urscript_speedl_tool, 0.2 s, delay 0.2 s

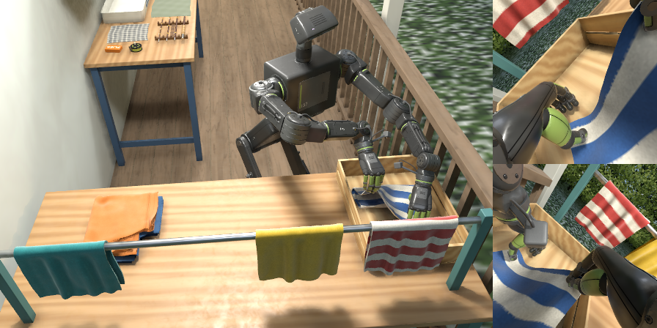R 445 1176 1178, 6 96 -28, 23 -28 -93, 0, tips 13 44 125, 22 47 124, 3 52 127, -13 47 122, -28 49 110. L 578 1282 1125, -6 100 -2, 28 3 96, 45, tips 15 -17 124, 21 -77 125, 4 -77 125, -12 -78 122, -28 -80 109. Base. Camera 2119, -2 66 75, 100 3 0

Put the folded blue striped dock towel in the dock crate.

speedl(in_tool([0.000, 0.000, 0.000, 0.00, 0.00, 0.00]), a=5) # right
rq_move(255) # right
set_thumb([0.000, 0.000, 0.000]) # right
set_index([0.000, 0.000, 0.000]) # right
set_middle([0.000, 0.000, 0.000]) # right
set_ring([0.000, 0.000, 0.000]) # right
set_little([0.000, 0.000, 0.000]) # right
speedl(in_tool([0.003, -0.002, 0.037, 0.00, 0.00, 0.00]), a=5) # left
rq_move(135) # left
set_thumb([0.000, 0.000, 0.000]) # left
set_index([0.000, 0.000, 0.000]) # left
set_middle([0.000, 0.000, 0.000]) # left
set_ring([0.000, 0.000, 0.000]) # left
set_little([0.000, 0.000, 0.000]) # left
set_base([0.000, 0.000, 0.00])
